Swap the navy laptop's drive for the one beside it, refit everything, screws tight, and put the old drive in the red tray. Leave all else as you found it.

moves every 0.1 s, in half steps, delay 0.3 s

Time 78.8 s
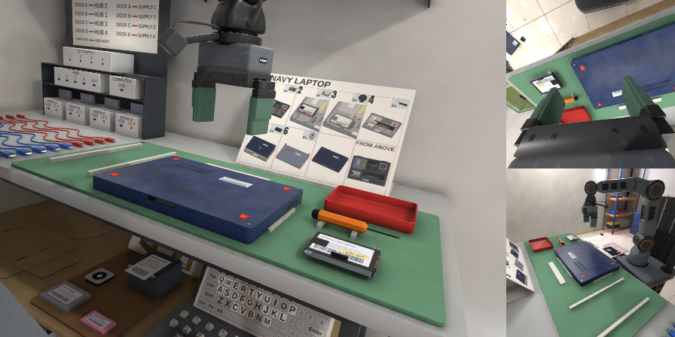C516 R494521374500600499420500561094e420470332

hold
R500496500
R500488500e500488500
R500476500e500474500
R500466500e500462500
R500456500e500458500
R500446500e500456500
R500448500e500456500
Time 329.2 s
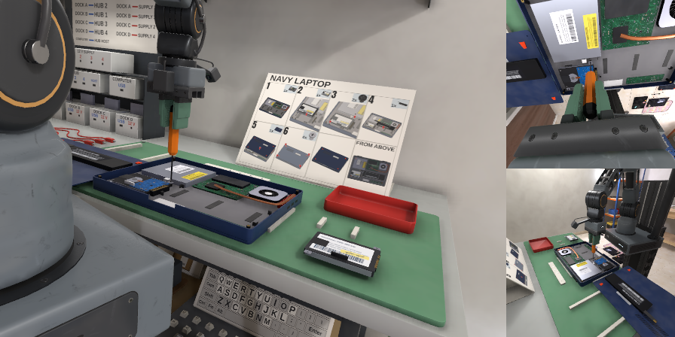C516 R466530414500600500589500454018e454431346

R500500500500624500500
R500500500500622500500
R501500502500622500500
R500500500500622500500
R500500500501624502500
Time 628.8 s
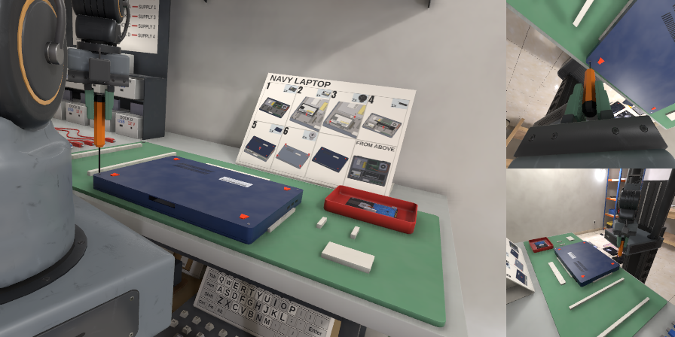C516 R434528405500600500592500540018e445427338

R500492500
hold
hold
hold
hold
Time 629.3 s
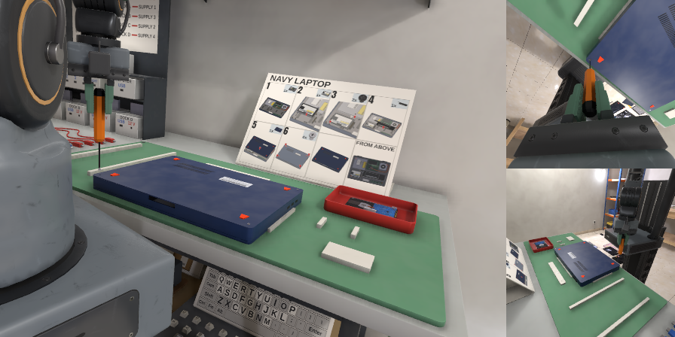C516 R434526405500600500592500540018e445427337

hold
hold
R522496511499464498500
R543492524499428498500
R552494533500414500500
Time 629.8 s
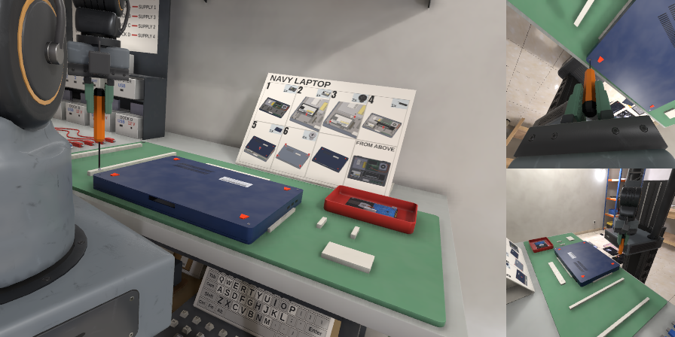C516 R434526405500600500592500540018e445427337

R552498533500412500500
R552500533502412499500
R553500534502412499500
R553498534500410500500
R551500534499410498500
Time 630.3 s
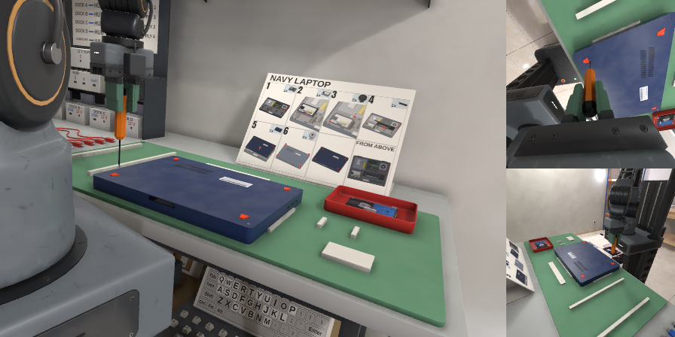C516 R445525411500600500549500587018e448428342

R551500534502410499500
R548500533502412499500
R548498533500412500500
R548500533499410498500
R548500533502410499500
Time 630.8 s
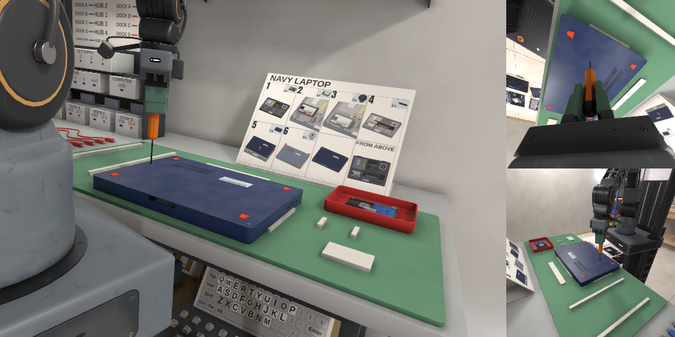C516 R459525420500600500470500595018e453432349

R547500531502412499500
R547500531500412500500
R547500531500410500500
R546500529502410499500
R545498528502412499500
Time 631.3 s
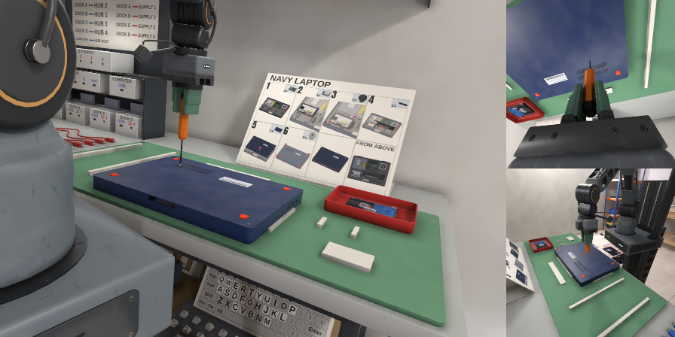C516 R471525429500600500410500544018e458436356

R545500528501412497500
R548500528499412498500
R548500528500412500500
R547500527500412500500
R546500525502410499500
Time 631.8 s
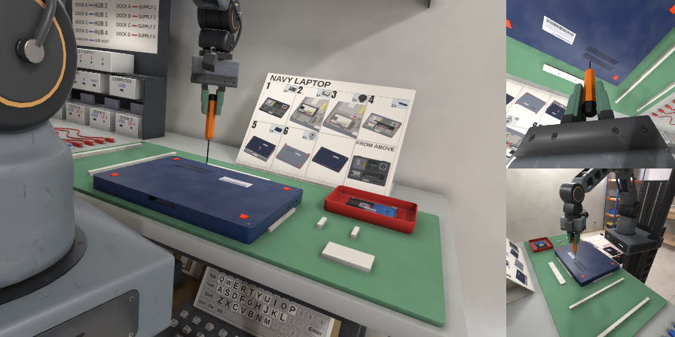C516 R483525436500600500404500473018e462441361

R548502524502410499500
R543514520500410500500
R534530516500412500500
R520538507502412499500
R508534502502418499500
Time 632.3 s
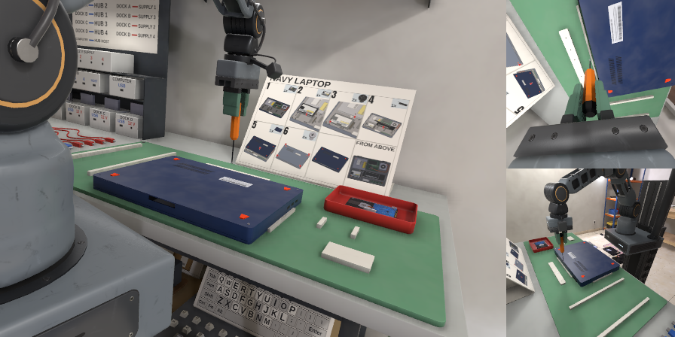C516 R496525443500600500460500408018e469450368

R502520499502446499500
hold
hold
hold
R500500500
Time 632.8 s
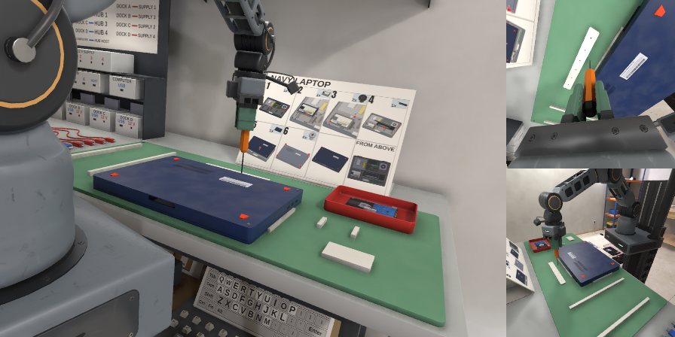C516 R500533444500600500523500403018e471453370

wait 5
R501502502
R503504505
R504504507
R505502504
R504500503
R502498503
